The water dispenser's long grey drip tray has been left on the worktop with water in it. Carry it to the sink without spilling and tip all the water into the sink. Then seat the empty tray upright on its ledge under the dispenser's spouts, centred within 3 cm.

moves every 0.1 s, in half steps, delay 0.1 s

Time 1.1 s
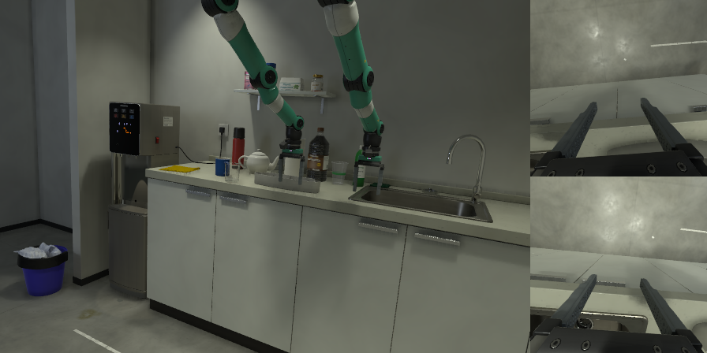C510 R604570593500600500411500546080e577466560 L531570623500600500411500546080e496466597

hold
R500500502502498500500
R493502513508494502500
R483506529517486506500
R472506549531478508500
R467500570546468507500
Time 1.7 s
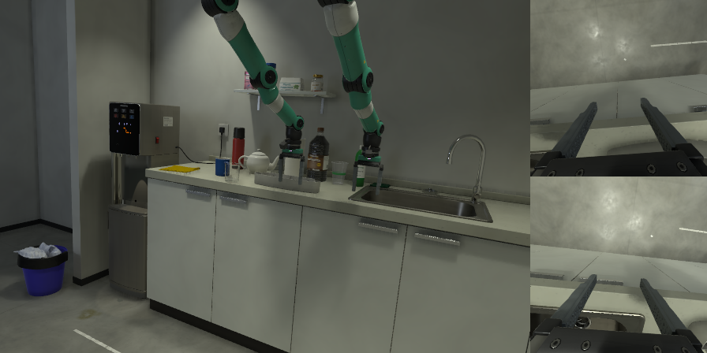C510 R603571595499600504410497543080e576467559 L531570623500600500411500546080e496466597

R463488584559460504500
R463472592567456496500
R467452593571456488500
R471438584570460482500
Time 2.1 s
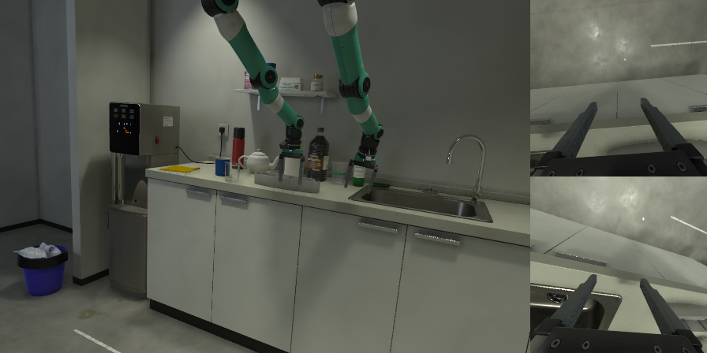C510 R597569607492595531403485521080e571473552 L531570623500600500411500546080e496466597

R481430571567466477500
R487432554557472477500
R493444537544480480500
R497462522528488486500
